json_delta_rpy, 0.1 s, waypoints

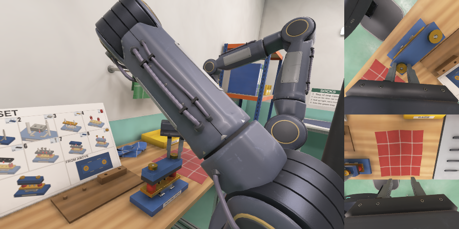R 368 -332 241, 0 1 -100, 0 -100 -1, 50. L 378 -80 136, 0 1 -100, 83 55 1, 27. Base. Camera 87 443 406, 50 -84 -20, -84 -53 9

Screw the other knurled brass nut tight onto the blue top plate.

{"right": {"position": {"x": -0.1, "y": 0.2, "z": 0.1}, "rotation": {"roll": -0.3, "pitch": -0.1, "yaw": 0.4}}, "left": {"position": {"x": -0.2, "y": -1.0, "z": 0.2}, "rotation": {"roll": 0.2, "pitch": 0.0, "yaw": 0.9}, "grip": 0.39}, "base": {"forward": 0.8, "left": 0.0, "turn_left": 0.0}}
